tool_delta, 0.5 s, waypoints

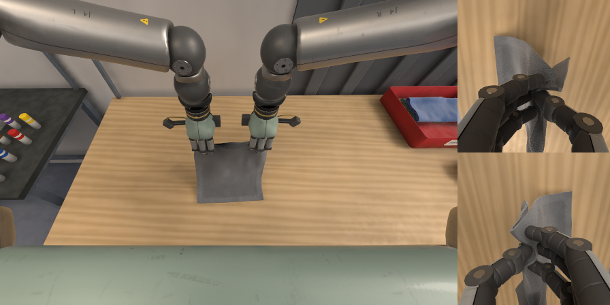R 91 485 339, -1 100 0, 1 0 -100, 3, tips 0 -11 145, 23 0 145, 0 10 147, -23 -2 146. L -74 486 333, 1 100 0, 0 0 100, 2, tips 0 10 145, 23 3 145, 0 -9 148, -23 -2 145. Base. Head 0 57. Camera 1508, 0 84 54, 100 0 0

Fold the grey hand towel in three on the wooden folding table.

R499526447500500500497t500510495i500499500m500493498r500496498 L500474448500501500498t500489495i500500500m500509497r500502499 B500500500
